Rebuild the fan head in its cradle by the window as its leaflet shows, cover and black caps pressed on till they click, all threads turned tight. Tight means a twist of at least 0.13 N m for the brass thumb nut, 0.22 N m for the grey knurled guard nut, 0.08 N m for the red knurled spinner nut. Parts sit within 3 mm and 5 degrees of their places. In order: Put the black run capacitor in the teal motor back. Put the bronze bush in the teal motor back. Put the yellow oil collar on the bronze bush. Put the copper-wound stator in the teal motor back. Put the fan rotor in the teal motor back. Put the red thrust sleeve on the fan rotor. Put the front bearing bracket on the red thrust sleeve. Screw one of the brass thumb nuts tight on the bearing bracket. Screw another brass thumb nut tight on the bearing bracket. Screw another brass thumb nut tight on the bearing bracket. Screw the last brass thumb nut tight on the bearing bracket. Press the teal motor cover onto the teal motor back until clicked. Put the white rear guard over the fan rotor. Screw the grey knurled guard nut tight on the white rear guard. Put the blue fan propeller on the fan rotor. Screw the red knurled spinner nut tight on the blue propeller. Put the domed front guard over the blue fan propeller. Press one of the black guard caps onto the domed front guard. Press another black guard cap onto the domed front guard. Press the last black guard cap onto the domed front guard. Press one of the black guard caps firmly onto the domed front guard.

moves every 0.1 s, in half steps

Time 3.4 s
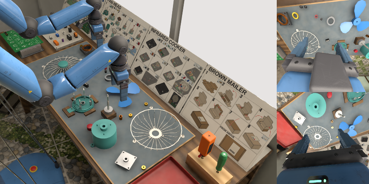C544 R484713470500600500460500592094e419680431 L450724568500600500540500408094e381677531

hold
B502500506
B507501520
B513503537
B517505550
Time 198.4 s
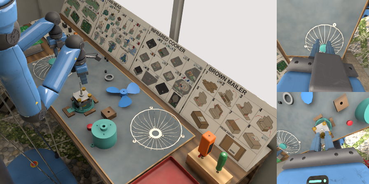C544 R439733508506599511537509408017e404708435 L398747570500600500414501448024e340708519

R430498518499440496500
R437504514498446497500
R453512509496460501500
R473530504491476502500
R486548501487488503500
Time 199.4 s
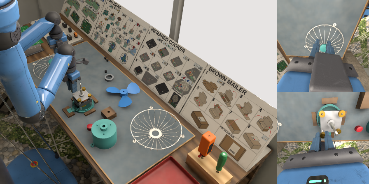C544 R424753511500600501574501433017e403708434 L398747570500600500414500448024e340708519

hold
R500500500500500500500
hold
hold
R500502500
R501506502
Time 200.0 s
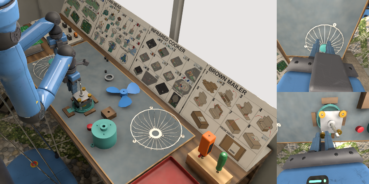C544 R424754511500600501574500432017e403708434 L398747570500600500414500448024e340708519

R501508502
R498508501499500498500
R498508501
R500508500
R500510500
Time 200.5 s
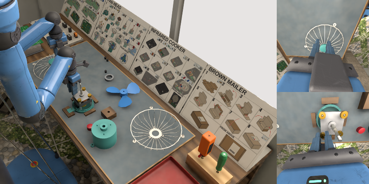C544 R424757511501600500574500432017e403708435 L398747570500600500414500448024e340708519

R500510500
R500508500
R500506500
hold
hold
R500504500500548500500
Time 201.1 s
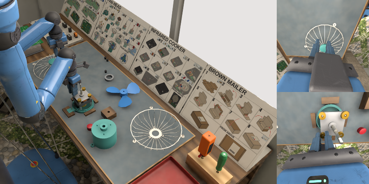C544 R424758511500600500574500432017e403708434 L398747570500600500414501448024e340708519

R500504500500598500500
R500504500500616500500
R500504500500618500500
R500504500500618500500
R500504500500618500500
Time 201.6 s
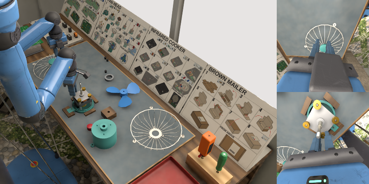C544 R424758511500600500480500402017e403708435 L398747570500600500414501448024e340708519

R500504500500618500500
R501504502500616500500
R501504502500618500500
R501504502500618500500
R501504502500618500500
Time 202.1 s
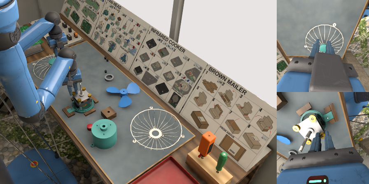C544 R424758511500600500403500475017e403708435 L398747570500600500414501448024e340708519

R501504502500618500500
R501504502500616500500
R501504502500616500500
R503504500500618500500
R502504499499618498500
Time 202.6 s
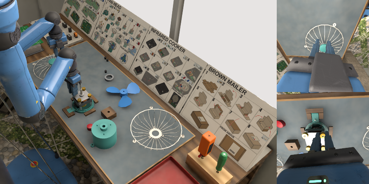C544 R424758511499600500434500575017e403708435 L398747570500600500414501448024e340708519

R502504499499618498500
R502504499500618500500
R502504499500618500500
R502504499500618500500
R502504499500618500500
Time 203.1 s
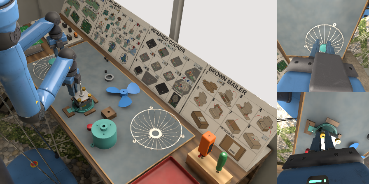C544 R424758511500600500539500592017e403708434 L398747570500600500414501448024e340708519

R502504499499618498500
R500504500499618498500
R500504500500608500510
R500504500500568500507
hold
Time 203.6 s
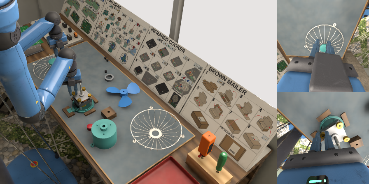C544 R424758511500600500598500522022e403708434 L398747570500600500414501449024e340708519

R500502500500504500500
R500500500500494500500
R500498500500452500500
R500498500500406500500
R500498500500388500500
